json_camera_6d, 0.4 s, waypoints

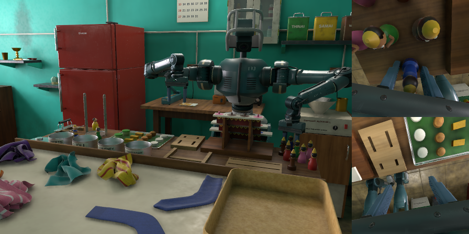R 5 -91 1590, -1 98 22, -94 -8 33, 75. L 544 139 1436, 0 98 22, -73 -15 67, 43. Base. Camera 475, 1 -98 -22
{"right": {"position": [0.005, -0.091, 1.590], "rotation": [-0.337, 0.206, -0.919, -0.942, -0.080, 0.327], "gripper": 0.075}, "left": {"position": [0.544, 0.139, 1.436], "rotation": [-0.685, 0.158, -0.711, -0.728, -0.148, 0.669], "gripper": 0.043}, "base": [0.000, 0.000, 0.000]}

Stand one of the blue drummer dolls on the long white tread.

{"right": {"position": [0.005, -0.091, 1.590], "rotation": [-0.337, 0.206, -0.919, -0.942, -0.080, 0.327], "gripper": 0.075}, "left": {"position": [0.543, 0.139, 1.436], "rotation": [-0.685, 0.157, -0.711, -0.728, -0.149, 0.669], "gripper": 0.003}, "base": [0.000, 0.000, 0.000]}
